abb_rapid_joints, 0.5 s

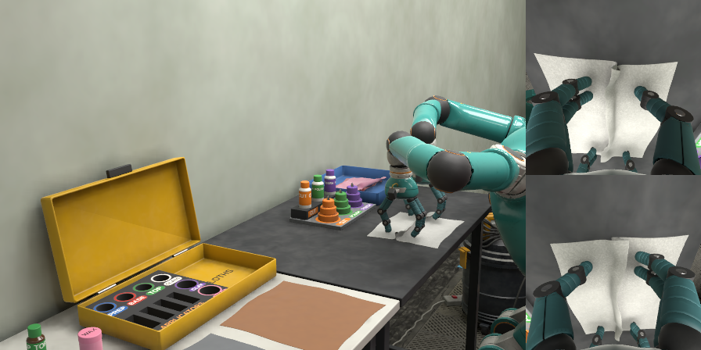R joints 141 19 -80 97 -71 83 107, 326 153 24, -5 0 -100, -100 0 5, 60, tips 0 -39 146, 12 38 147, -12 38 146. L joints 154 116 -111 141 -74 91 53, 326 326 24, -4 0 -100, 100 0 -4, 60, tips 0 39 146, 12 -38 147, -12 -38 147. Torso joints 304. Base. Camera -273 1893 597, 54 -81 -24, -83 -55 -3
T_ROB_R: MoveAbsJ [140.5,18.9,-79.9,97.0,-71.5,82.9,107.3], vmax, fine, tool0;
T_ROB_R: g_MoveTo 59.8;
T_ROB_R: Set_thumb [0.0,-38.8,145.6];
T_ROB_R: Set_index [11.5,38.2,147.0];
T_ROB_R: Set_middle [-11.5,38.0,146.3];
T_ROB_L: MoveAbsJ [154.3,116.4,-111.4,141.4,-73.8,90.8,53.4], vmax, fine, tool0;
T_ROB_L: g_MoveTo 59.6;
T_ROB_L: Set_thumb [0.0,38.9,145.7];
T_ROB_L: Set_index [11.5,-38.1,146.8];
T_ROB_L: Set_middle [-11.5,-37.5,146.6];
Set_torso [303.5];
Set_base [0.0,0.0,0.0];

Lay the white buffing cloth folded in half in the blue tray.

T_ROB_R: MoveAbsJ [140.2,18.8,-80.3,97.2,-72.0,82.5,107.5], vmax, fine, tool0;
T_ROB_R: g_MoveTo 60.2;
T_ROB_R: Set_thumb [0.0,-39.6,145.5];
T_ROB_R: Set_index [11.5,38.6,147.0];
T_ROB_R: Set_middle [-11.5,38.2,146.2];
T_ROB_L: MoveAbsJ [153.6,116.5,-111.7,141.7,-74.5,90.1,53.4], vmax, fine, tool0;
T_ROB_L: g_MoveTo 60.1;
T_ROB_L: Set_thumb [0.0,39.2,145.7];
T_ROB_L: Set_index [11.5,-38.4,146.8];
T_ROB_L: Set_middle [-11.5,-37.8,146.5];
Set_base [-0.1,-0.1,0.0];
